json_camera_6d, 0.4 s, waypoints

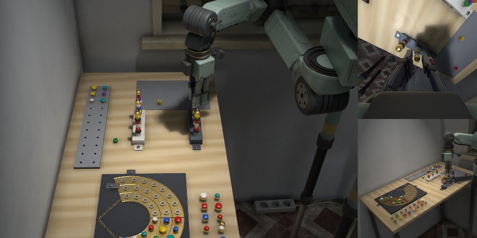R 51 -62 1317, -1 76 65, -53 -55 64, 22. Camera 1731, 2 -76 -65
{"arm": {"position": [0.051, -0.062, 1.317], "rotation": [-0.848, 0.335, -0.411, -0.530, -0.553, 0.643], "gripper": 0.022}}

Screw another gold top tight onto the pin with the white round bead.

{"arm": {"position": [0.050, -0.062, 1.317], "rotation": [-0.857, 0.326, -0.400, -0.516, -0.559, 0.649], "gripper": 0.000}}
